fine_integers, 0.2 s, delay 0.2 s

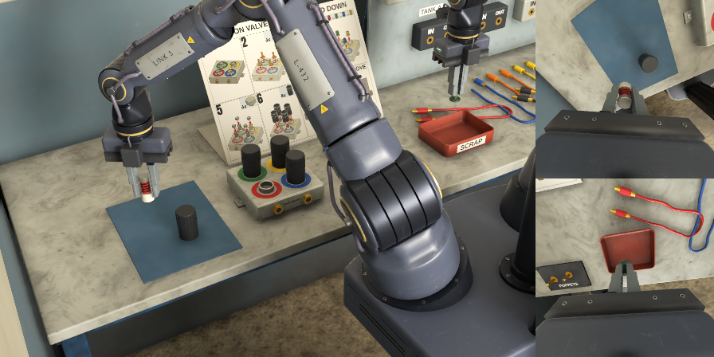R 478 -302 135, 1 1 -100, -10 -99 -1, 7. L 490 420 140, 0 0 -100, -59 -81 0, 23. Base. Camera -525 679 860, 73 -37 -57, -48 -88 -5
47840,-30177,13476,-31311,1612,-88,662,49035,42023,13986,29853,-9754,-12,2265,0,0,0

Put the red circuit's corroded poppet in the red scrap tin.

47800,-32798,8639,-31322,2648,-59,0,49074,42016,13990,29858,-9754,-14,30,4,1,-1
